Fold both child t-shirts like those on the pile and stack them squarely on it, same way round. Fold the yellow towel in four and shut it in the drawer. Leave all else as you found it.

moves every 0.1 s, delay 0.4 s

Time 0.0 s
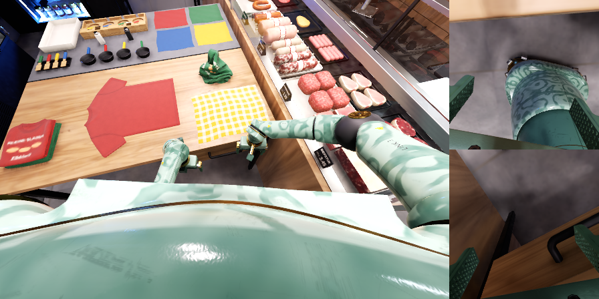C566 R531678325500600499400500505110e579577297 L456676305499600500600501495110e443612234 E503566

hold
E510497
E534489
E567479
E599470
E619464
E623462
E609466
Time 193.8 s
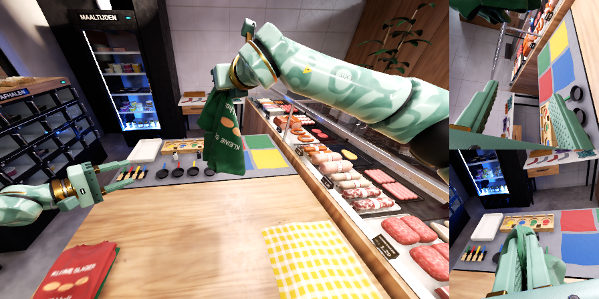C535 R497525369466537586593500537007e580525295 L425581340569518570488598487059e364527248 E509534

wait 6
R499500498500497500500
R498499495500494500500
R498499493500492500500
R498499492500489500500 L501499499
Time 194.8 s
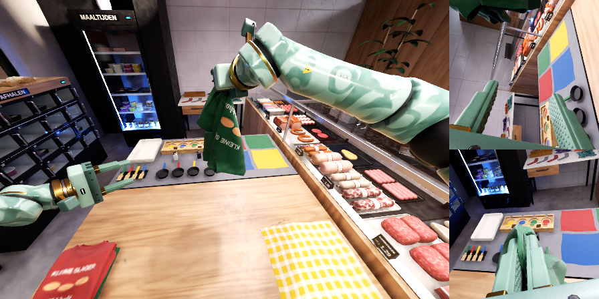C535 R497525369466537586593500537007e580525295 L425581340569518570488598487059e364527248 E509534

R497499491500488500500
R497500491500488500500
R497499491500488500500
R497499491500487501500
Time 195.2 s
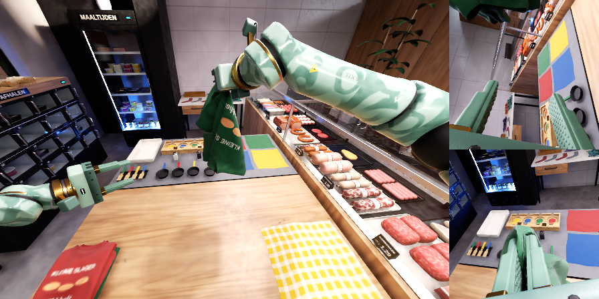C535 R496525367459537583590500544007e582527295 L425581340569518570488598487059e364527248 E509534

R497499490500487501500
R497499490500488500500
R497500490500488500500
R497499491500488500500
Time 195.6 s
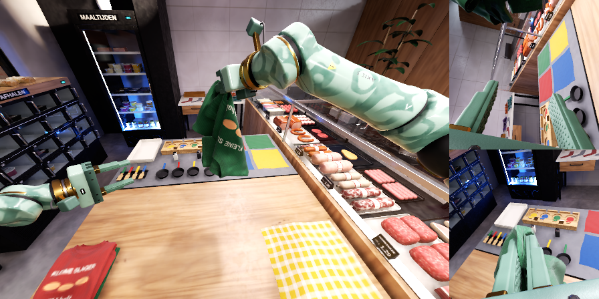C535 R495525364445538575580499560007e586531294 L425581340569518570488598487059e364527248 E509534

R498499491500488500500
R498500490500488500500
R498499490500488500500
R497500490500487500500
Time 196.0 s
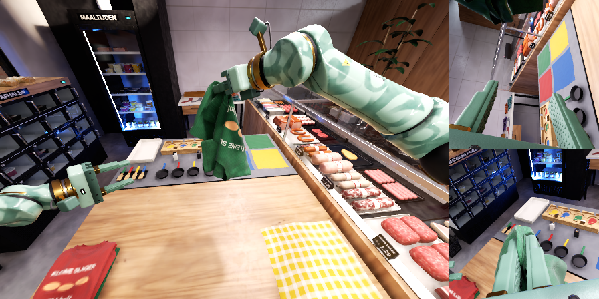C535 R493525359432537563567500574007e589534294 L425581340569518570488598487059e364527248 E509534

R497500489500487500500
R498500490500488500500
R498499490500488500500
R498500489500488500500
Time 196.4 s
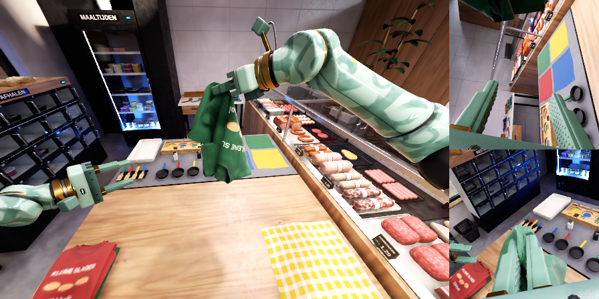C535 R492525355421538549553500585007e590536293 L425581340569518570488598487059e364527248 E509534

R498499489500488500500
R498499490500488500500
R498500490500488500500
R499500490500488500500
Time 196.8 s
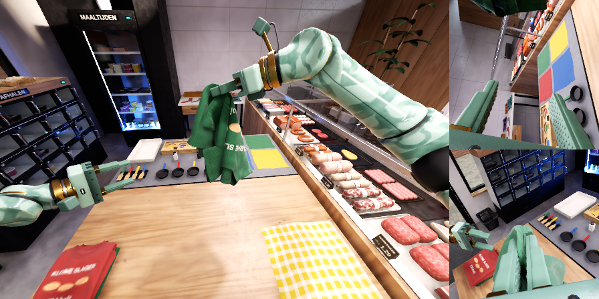C535 R491525351413538533536500593007e589539294 L425581340569518570488598487059e364527248 E509534

R499499489500487500500
R499499489500488500500
R499500491500491500500
R499500494500493500500
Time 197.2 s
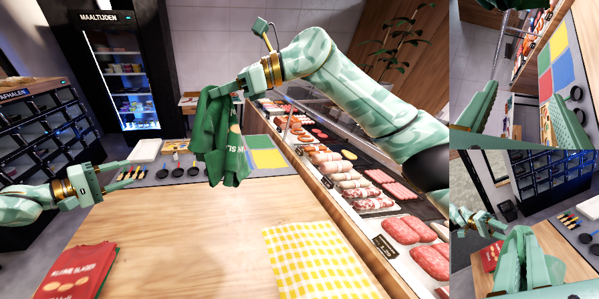C535 R490525347409538516518500598007e587540295 L425581340569518570488598487059e364527248 E509534

R500499497
R501499499500499500500
hold
hold
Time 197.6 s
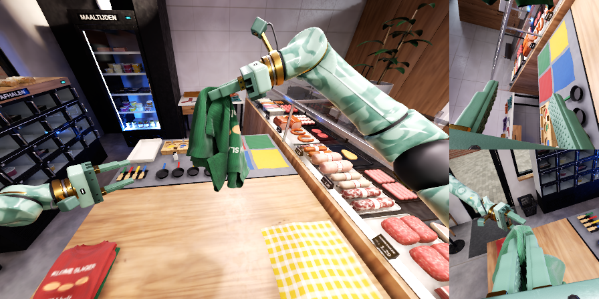C535 R490525342407537501501500600007e584540296 L425581340569518570488598487059e364527248 E509534

hold
hold
hold
R500499499
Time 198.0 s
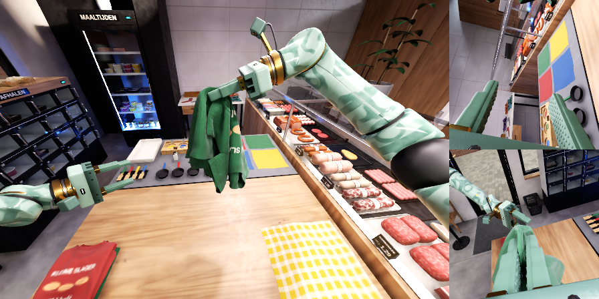C535 R490525342407537497497500600007e583540296 L425581340569518570488598487059e364527248 E509534

hold
hold
hold
hold
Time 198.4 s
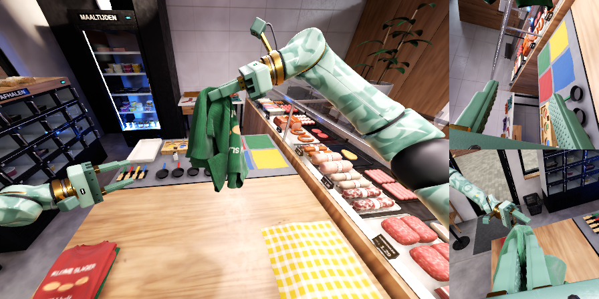C535 R490525342407537497497500600007e583540296 L425581340569518570488598487059e364527248 E509534

hold
hold
hold
hold
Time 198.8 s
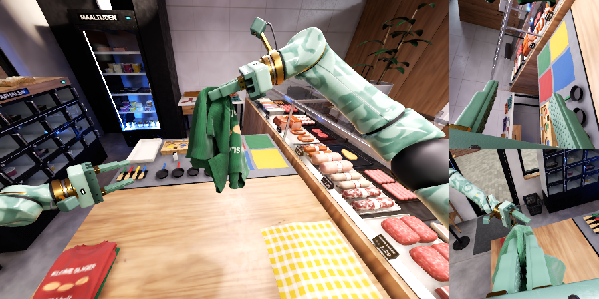C535 R490525342407537497497500600007e583540296 L425581340569518570488598487059e364527248 E509534

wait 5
L501500502498502498500
L503501504495504495503
L504502505492506493500
L505502507490507492500
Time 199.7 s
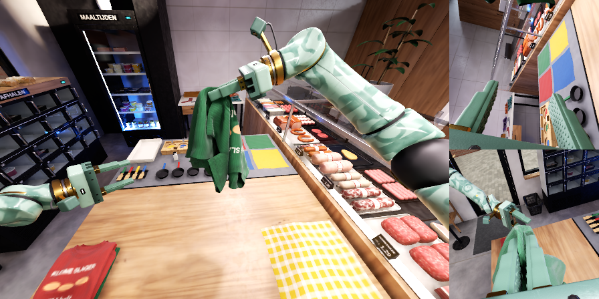C535 R490525342407537497497500600007e583540296 L425581340569518570488598487059e364527248 E509534

L507502508489508491500
L507501507489508491500
L507501506489508491500
L508501506489508491500
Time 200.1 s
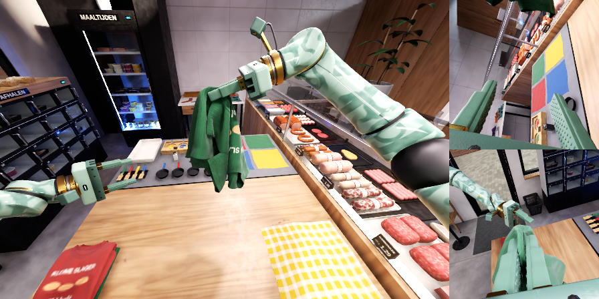C535 R490525342407537497497500600007e583540296 L426582342575518564494597478062e364529251 E509534

L508501505489508491500
L507501505488508492500
L507501505488508492500
L508501504489508491503
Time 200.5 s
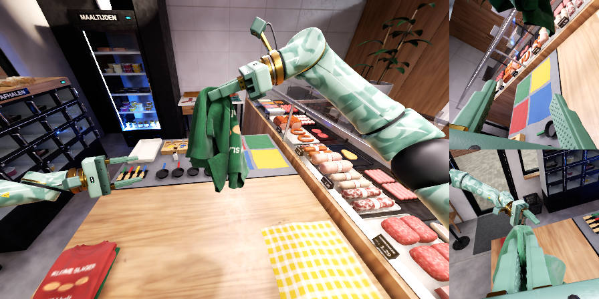C535 R490525342407538497497500600007e583540296 L430582345585517551504593463062e364536256 E509534

L509501503489508491500
L509500503489508492500
L510499502489508492500
L509498501489508492500
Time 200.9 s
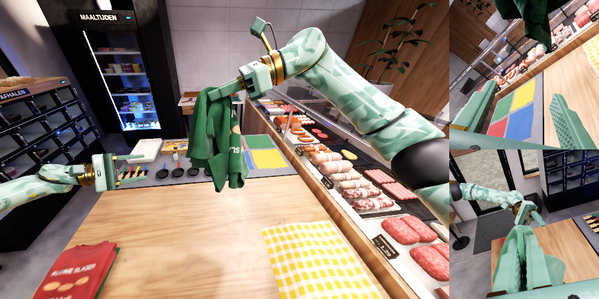C535 R490525342407538497497500600007e583540296 L433582348592512538511584446062e365556258 E509534

L509498500488508493500
L510499499488508494500
L511499498488508496500
L511499498487508497503
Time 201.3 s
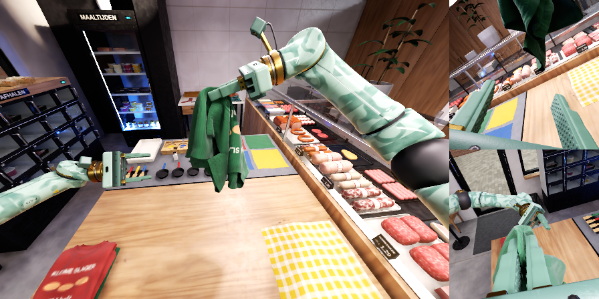C535 R490525342407538497497500600007e583540296 L437582349597505524514571431065e370567265 E509534

L512499498487509498500
L513499498487510498500
L514499498487509498500
L514499499487509499500
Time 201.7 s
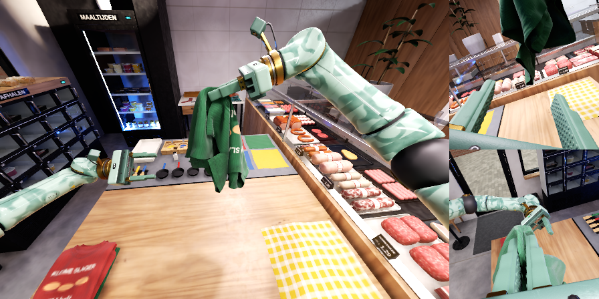C535 R490525342407538497497500600007e583540296 L441582349599500511509556418065e374572271 E509534

L514499498487509499500
L515498498487509498500
L516498498487509498500
L515498499488509498500
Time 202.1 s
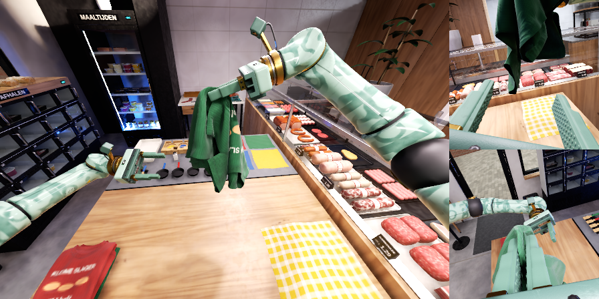C535 R490525342407538497497500600007e583540296 L447582348600497497498538407068e379574278 E509534

L516499499488509498500
L516498498487509498503
L513498498490507499500
L510499499493505499500
